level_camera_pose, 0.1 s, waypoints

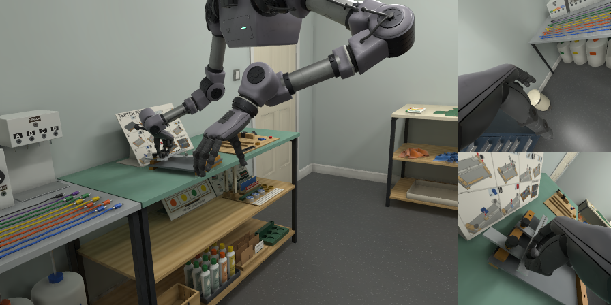R -342 464 1762, 0 100 0, 43 0 90, 24, tips 16 26 124, 22 64 125, 5 65 125, -12 43 56, -28 39 51. L -30 263 865, 0 100 0, 91 0 41, 96, tips 15 12 123, 26 -105 124, 5 -106 125, -16 -106 122, -40 -102 103. Base. Camera 541, -1 26 97, 100 4 0
R415616690500600500543500590024t500500500i500500500m500500500r500500500l500500500 L493566466500600500591500541096t500500500i500500500m500500500r500500500l500500500 B500500500

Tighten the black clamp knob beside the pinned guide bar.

R415616690500600500477500597027t500499500i500503500m500503500r500498504l500499504
